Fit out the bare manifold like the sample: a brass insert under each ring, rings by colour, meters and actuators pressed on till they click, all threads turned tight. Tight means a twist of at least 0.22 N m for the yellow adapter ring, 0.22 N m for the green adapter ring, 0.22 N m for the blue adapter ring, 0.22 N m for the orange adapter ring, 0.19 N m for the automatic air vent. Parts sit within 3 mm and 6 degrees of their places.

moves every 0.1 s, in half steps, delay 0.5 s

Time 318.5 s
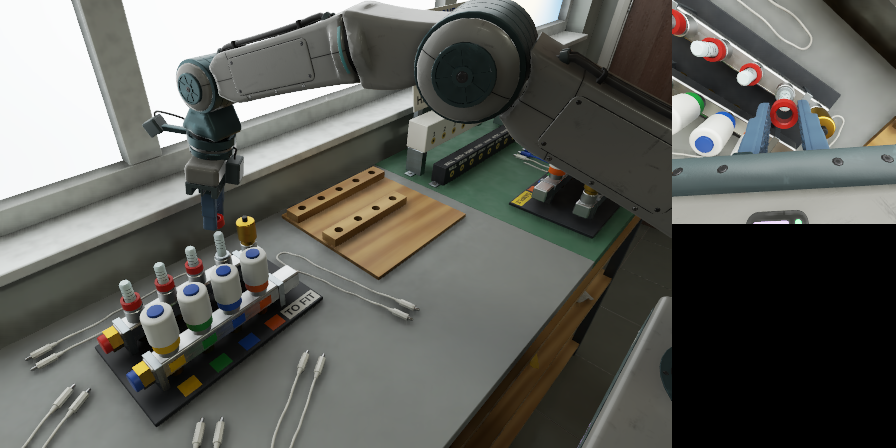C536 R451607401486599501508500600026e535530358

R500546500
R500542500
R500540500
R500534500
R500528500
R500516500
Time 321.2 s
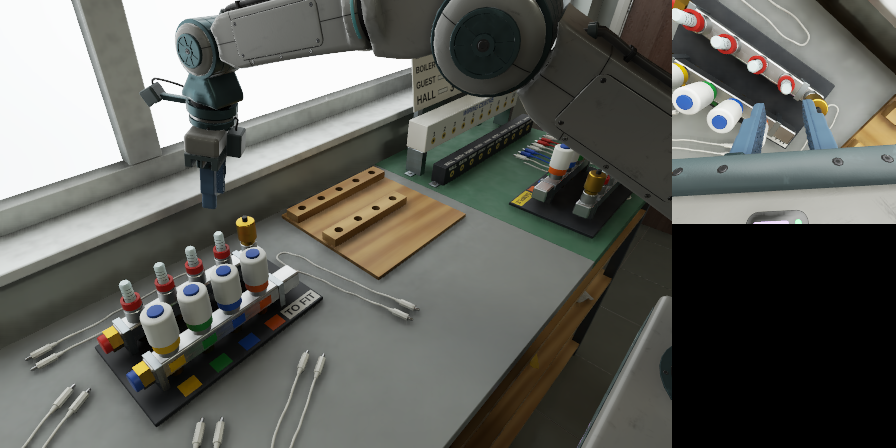C536 R454593399485599501508500600036e539520355

hold
hold
hold
hold
hold
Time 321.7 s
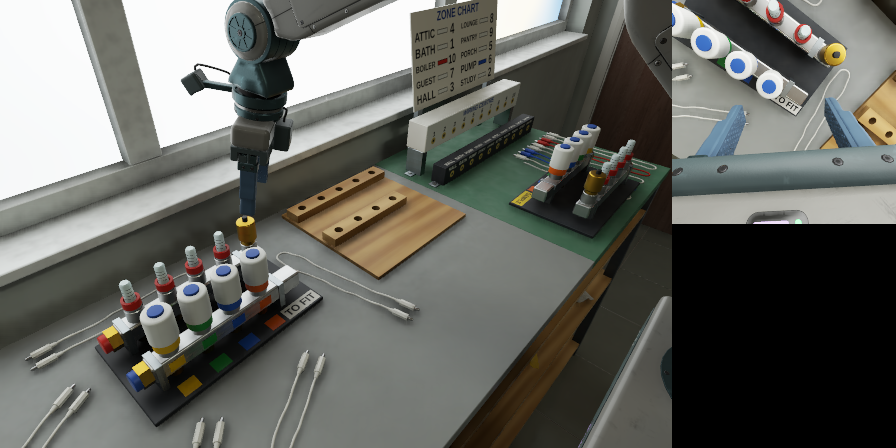C536 R473588389485599501507500600080e554499347

hold
hold
hold
hold
hold
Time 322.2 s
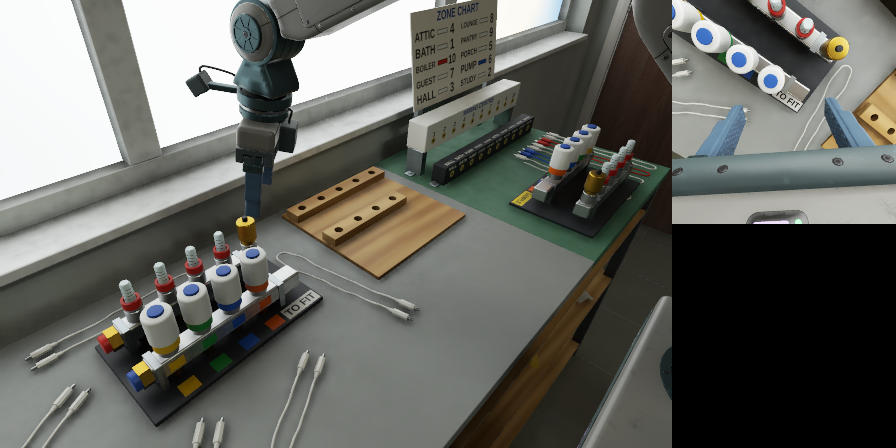C536 R473588389485599501507500600080e554499347

hold
hold
hold
hold
hold
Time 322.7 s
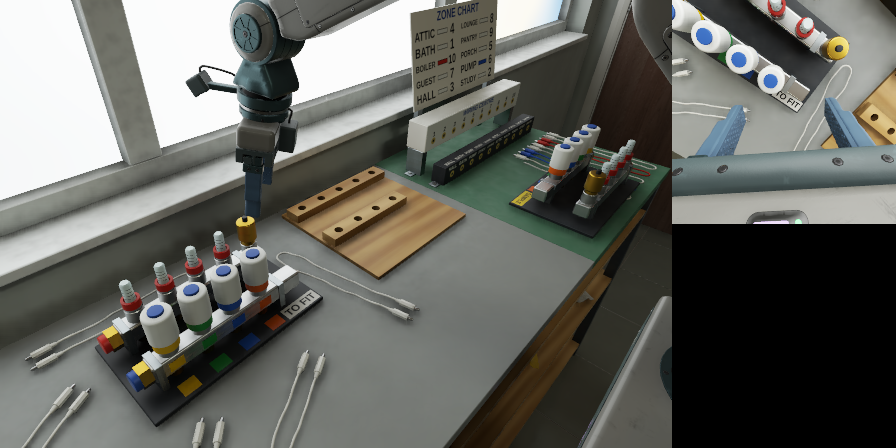C536 R473588389485599501507500600080e554499347

done
